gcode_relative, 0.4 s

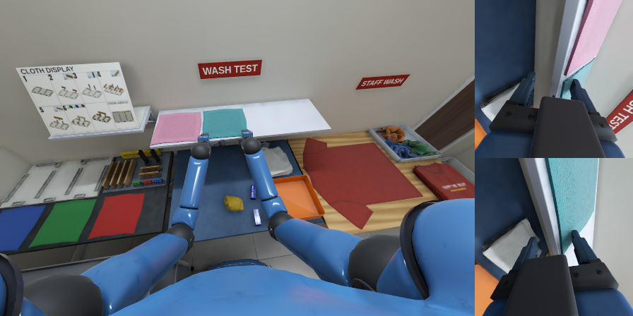R 719 -115 1145, 82 0 -57, 57 0 82, 69. L 714 95 1142, 82 -1 -57, 57 -1 82, 72. Base. Head -6 52. Camera 105 -8 1761, 61 -7 -79, -11 -99 0

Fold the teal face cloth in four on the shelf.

T1 G91 G1 X0.5 Y0.0 Z-2.2
T2 G91 G1 X0.3 Y0.0 Z-1.9 A0.0 B0.0 C0.0 S71.6
